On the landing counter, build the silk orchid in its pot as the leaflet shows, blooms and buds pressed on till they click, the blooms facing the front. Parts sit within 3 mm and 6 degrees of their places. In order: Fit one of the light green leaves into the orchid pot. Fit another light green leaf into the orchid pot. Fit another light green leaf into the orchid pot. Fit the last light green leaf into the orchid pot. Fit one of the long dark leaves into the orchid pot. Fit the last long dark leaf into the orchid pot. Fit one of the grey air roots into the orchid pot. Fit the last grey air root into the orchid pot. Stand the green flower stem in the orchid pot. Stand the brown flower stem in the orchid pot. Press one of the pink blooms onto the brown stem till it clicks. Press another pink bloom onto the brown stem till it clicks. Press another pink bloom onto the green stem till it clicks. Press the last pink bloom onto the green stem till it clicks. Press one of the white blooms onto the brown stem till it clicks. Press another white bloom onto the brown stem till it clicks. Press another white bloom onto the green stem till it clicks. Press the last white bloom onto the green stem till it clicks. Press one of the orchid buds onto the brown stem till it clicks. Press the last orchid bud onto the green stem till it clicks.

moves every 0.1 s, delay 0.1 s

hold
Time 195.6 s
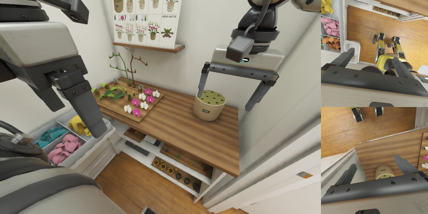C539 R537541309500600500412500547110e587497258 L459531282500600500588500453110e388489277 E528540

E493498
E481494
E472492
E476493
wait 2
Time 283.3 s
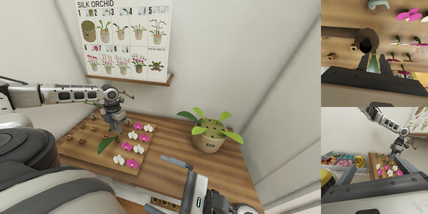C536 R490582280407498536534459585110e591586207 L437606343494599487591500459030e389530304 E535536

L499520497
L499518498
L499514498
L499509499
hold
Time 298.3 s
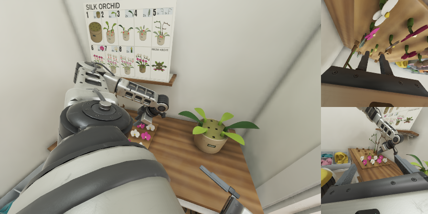C536 R513582277432498573567459562110e572586168 L457603362429568519488516402030e434531342 E561536

L484509529491511508500
L486509526492509505500
L490508518494507503500
L493506510496505501500
L496503504498502500500
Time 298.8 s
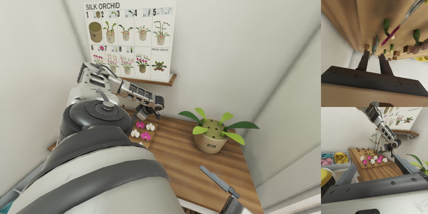C536 R513582277432498573567459562110e572586168 L450608374426564521472501404030e435532343 E561536

hold
hold
hold
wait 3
L494505502
L488511503500500501500
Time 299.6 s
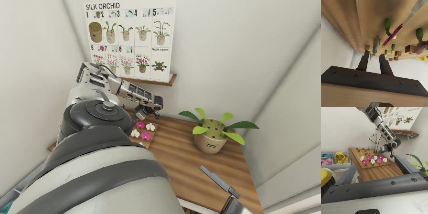C536 R513582277432498573567459562110e572586168 L449609375426564521472500404030e434531343 E561536

L485513504
L487512504
L490508503
L494505502
L497502501
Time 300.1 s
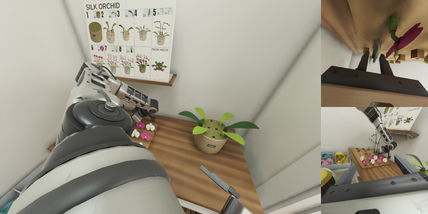C536 R513582277432498573567459562110e572586168 L443614376426564521472500404030e434532343 E561536

L499501500
hold
L500500500500500500470
hold
hold
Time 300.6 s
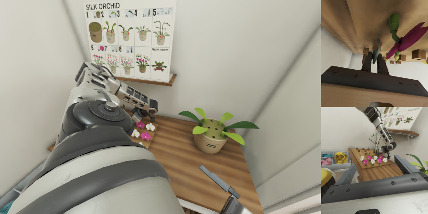C536 R513582277432498573567459562110e572586168 L442614376426564521472500404014e434532343 E561536

hold
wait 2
L500491500
L500483500
L500480497500501500500
L500480493499501500500
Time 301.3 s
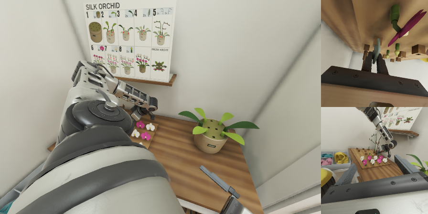C536 R513582277432498573567459562110e572586168 L442609376426564522472500404014e431529341 E561536

L502479485498503499500
L505479479497506499500
L512482479496509499500
L521488482496511498500
L534493485496513497500
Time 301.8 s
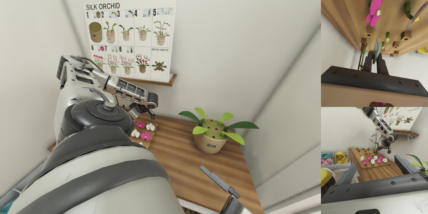C536 R513582277432498573567459562110e572586168 L448599366431567528459496409014e426525337 E561536

L545497487496515496500
L551498489496516496500
L552498491497517497500
L552495491497518497500
L552490489497518497500
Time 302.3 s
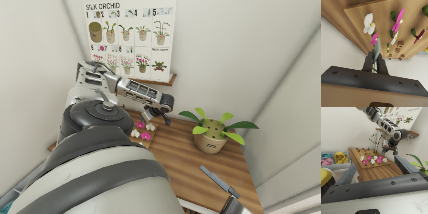C536 R513582277432498573567459562110e572586168 L475597360447573542433494426014e437532344 E561536

L550485487498518498500
L547482486499518498500e530509511
Re500500500 L537484488499515499500e526498509
L527486491499511499500e522491507
L522488492500509499500e520489506
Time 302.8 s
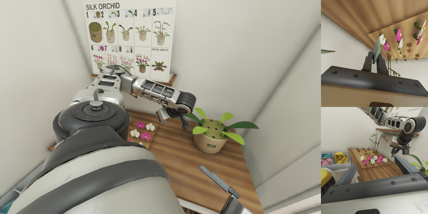C536 R513582277432498573567459562110e572586168 L497588354463576553414494449014e451534349 E561536

L523487491500509499500e522490505
Re500500501 L532482487500513500500e529487505
L540478483500517500500e537482504
L545477480501518499500e542480502
L546478479502518499500e543475499
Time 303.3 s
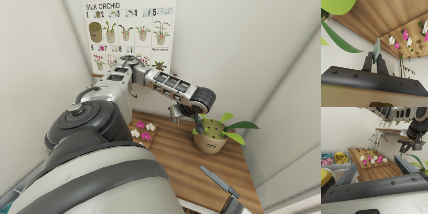C536 R513582277432498573567459562110e572586168 L513579347477576561405495470014e463528352 E561536

L546481479502518500500e546468493
L547484479503518501500e546464488
L548489478504518501500e547464482
L548495478504518500500e543475481
L546502481504516500500
